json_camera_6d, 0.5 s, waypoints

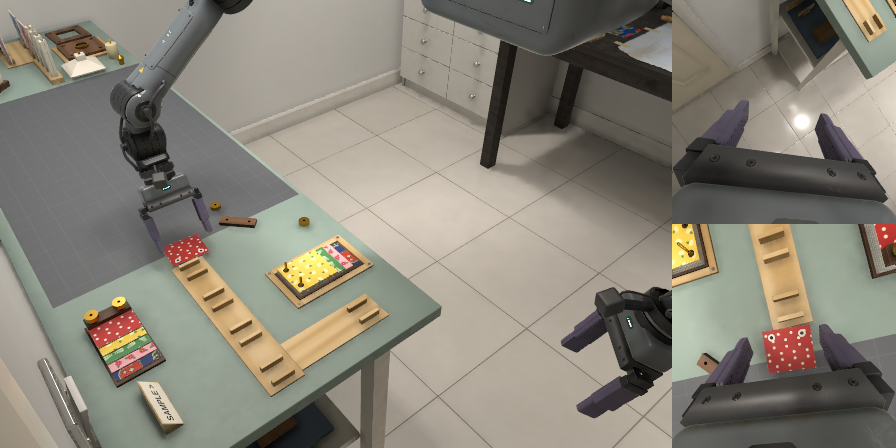R -315 24 1190, 30 92 26, -83 39 -39, 94. L 331 201 772, -46 65 60, 11 -63 77, 94. Base. Camera 830, -2 -77 -64
{"right": {"position": [-0.315, 0.024, 1.190], "rotation": [0.464, 0.100, -0.880, -0.832, 0.389, -0.395], "gripper": 0.094}, "left": {"position": [0.331, 0.201, 0.772], "rotation": [-0.882, -0.416, -0.222, 0.106, -0.635, 0.766], "gripper": 0.094}, "base": [0.000, 0.000, 0.000]}

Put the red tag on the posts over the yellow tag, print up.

{"right": {"position": [-0.313, 0.052, 1.210], "rotation": [0.470, 0.090, -0.878, -0.833, 0.373, -0.408], "gripper": 0.094}, "left": {"position": [0.332, 0.201, 0.771], "rotation": [-0.882, -0.416, -0.222, 0.107, -0.634, 0.766], "gripper": 0.094}, "base": [0.000, 0.000, 0.000]}
